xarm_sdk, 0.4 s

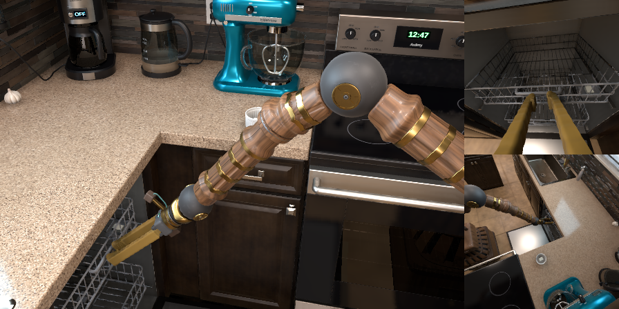R 191 1196 671, -10 76 -64, 99 13 0, 31. Camera -734 638 1667, 82 18 -54, 22 -98 0
arm.set_servo_cartesian([191.2, 1195.6, 671.4, 179.8, -49.9, 97.4])
arm.set_gripper_position(190)

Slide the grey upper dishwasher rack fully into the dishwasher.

arm.set_servo_cartesian([191.7, 1193.8, 667.9, 179.7, -49.4, 97.5])
